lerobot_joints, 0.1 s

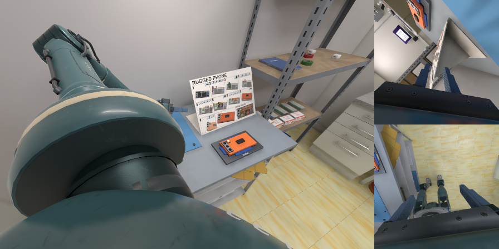R joints 121 41 -89 119 -59 97 -100, 328 -130 370, 0 0 -100, 0 -100 0, 110. L joints 29 108 -90 98 -119 -49 55, 347 547 153, 92 -25 -30, 7 86 -51, 34. Torso joints 479. Base. Head 58 43. Camera 73 70 563, 39 62 -68, 85 -53 0
{"right_j1.pos": 120.9, "right_j2.pos": 41.5, "right_j3.pos": -88.8, "right_j4.pos": 119.5, "right_j5.pos": -59.0, "right_j6.pos": 97.0, "right_j7.pos": -99.8, "right_grip.pos": 100, "left_j1.pos": 29.1, "left_j2.pos": 107.8, "left_j3.pos": -89.9, "left_j4.pos": 98.3, "left_j5.pos": -119.0, "left_j6.pos": -48.9, "left_j7.pos": 54.8, "left_grip.pos": 31, "t1.pos": 479.3, "forward.pos": 0.0, "left.pos": 0.0, "turn_left.pos": 0.0, "pan.pos": 58.2, "tilt.pos": 42.9}

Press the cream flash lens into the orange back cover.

{"right_j1.pos": 120.9, "right_j2.pos": 41.5, "right_j3.pos": -88.8, "right_j4.pos": 119.5, "right_j5.pos": -59.0, "right_j6.pos": 97.0, "right_j7.pos": -99.8, "right_grip.pos": 100, "left_j1.pos": 29.0, "left_j2.pos": 107.6, "left_j3.pos": -90.0, "left_j4.pos": 97.9, "left_j5.pos": -119.1, "left_j6.pos": -49.2, "left_j7.pos": 54.9, "left_grip.pos": 31, "t1.pos": 479.2, "forward.pos": -0.1, "left.pos": 0.0, "turn_left.pos": 0.0, "pan.pos": 58.1, "tilt.pos": 42.9}
